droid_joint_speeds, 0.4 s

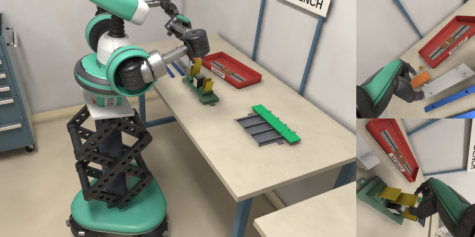R joints 113 -1 -97 91 64 -108 74, 474 54 1009, 2 -51 -86, 100 2 2, 21, tips 15 22 124, 15 72 125, 6 45 63, -10 43 56, -22 42 51. L joints 108 80 -88 111 76 -68 34, 524 346 1026, 0 -1 -100, -100 0 0, 34, tips 15 -13 125, 15 -80 125, 6 -44 74, -10 -40 66, -21 -40 60. Torso joints 229. Base. Camera -257 -1314 1750, 34 74 -58, 92 -40 2

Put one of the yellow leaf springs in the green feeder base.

[-0.11, -0.05, 0.01, -0.04, -0.11, -0.02, 0.01, 0.93, -0.003, -0.017, 0.005, -0.001, 0.016, 0.007, 0.000, 0.001, 0.003, 0.000, 0.000, 0.000, 0.000, 0.000, 0.000, 0.01, 0.00, 0.01, -0.01, 0.01, -0.01, -0.01, 0.65, 0.000, 0.000, 0.000, 0.000, 0.000, 0.000, 0.000, 0.000, 0.000, 0.000, 0.000, 0.000, 0.000, 0.000, 0.000, -0.005, 0.000, 0.000, 0.000]
